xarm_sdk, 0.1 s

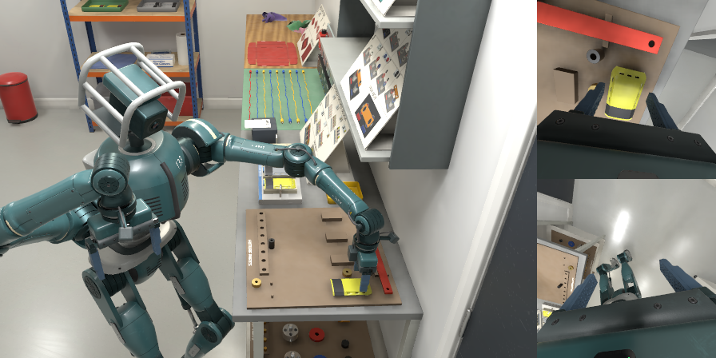R 349 -305 402, 0 0 -100, -30 -95 0, 110. L 625 259 59, 0 0 -100, 63 -78 0, 73. Base. Camera 998 -727 1094, -48 67 -56, 81 59 1
right.set_servo_cartesian([348.5, -305.4, 402.0, -179.9, -0.1, -17.3])
right.set_gripper_position(850)
left.set_servo_cartesian([624.7, 258.6, 59.0, -179.9, 0.1, 39.0])
left.set_gripper_position(564)
base.move(0.0, 0.0, 0.0)

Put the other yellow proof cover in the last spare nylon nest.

right.set_servo_cartesian([348.6, -305.3, 401.9, -179.9, -0.1, -17.3])
left.set_servo_cartesian([624.7, 258.6, 46.8, -179.9, 0.1, 39.0])
base.move(-0.3, -0.1, 0.0)
